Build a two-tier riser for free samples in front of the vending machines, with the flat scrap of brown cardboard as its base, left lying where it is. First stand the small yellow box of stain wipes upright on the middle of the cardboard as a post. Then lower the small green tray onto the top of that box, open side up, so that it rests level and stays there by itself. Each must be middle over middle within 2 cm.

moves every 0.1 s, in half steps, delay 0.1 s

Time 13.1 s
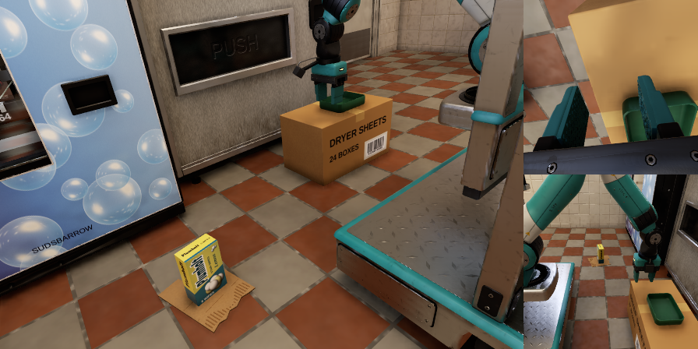C528 R544577496500600500442500581041e577467458

R560516547
R571518556
R572522558
R563530550
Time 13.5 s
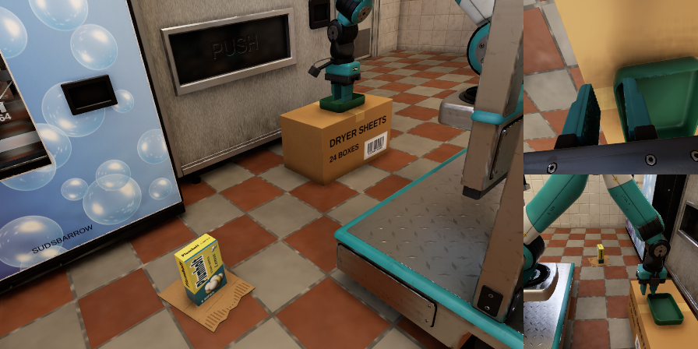C528 R557581506500600500442500581027e582469464

R550536540
R535536528
R517528514501500499500
R506516506
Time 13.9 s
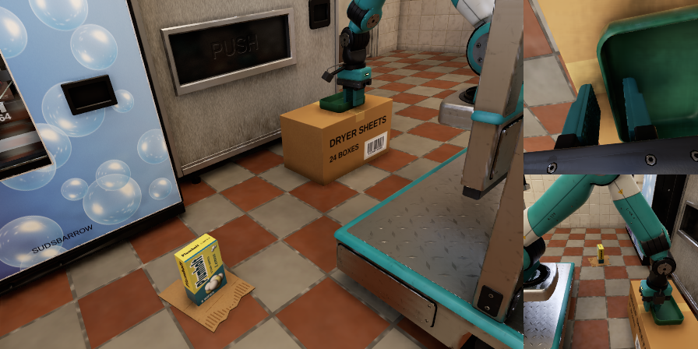C528 R566588514500600500441500581027e586474473

hold
hold
hold
R500498500500500500491
hold
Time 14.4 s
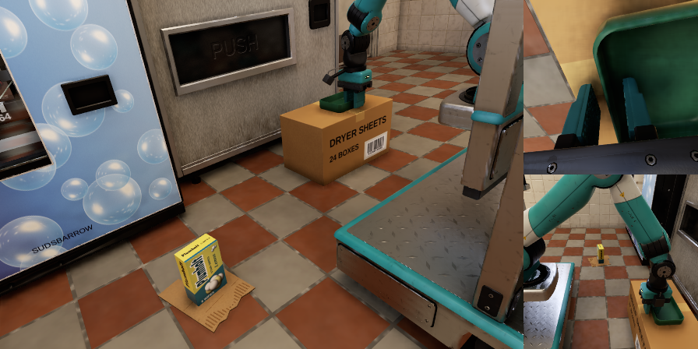C528 R566589514500600500441500581021e586475474

R500500500500500500492
R499500499500500500492
R499500499500500500494
R500500500500500500496
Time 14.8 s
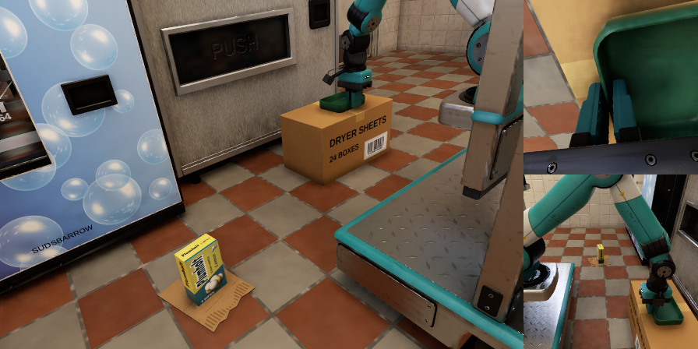C528 R566589514500600500441500581004e586475474

R500500500500500500497
hold
R500490500
R500474500
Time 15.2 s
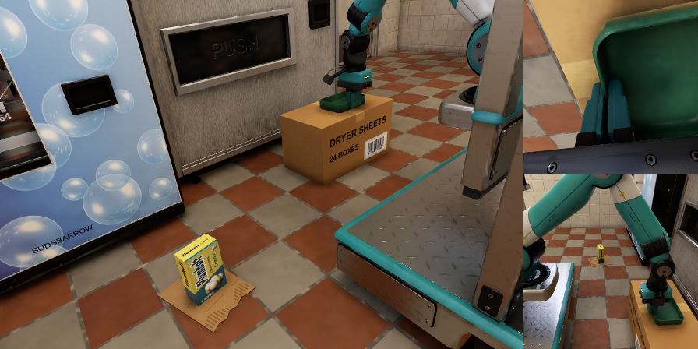C528 R566588514500600500441500581002e586474473

R493456490
R478442471
R461446446500498500500
R443468423
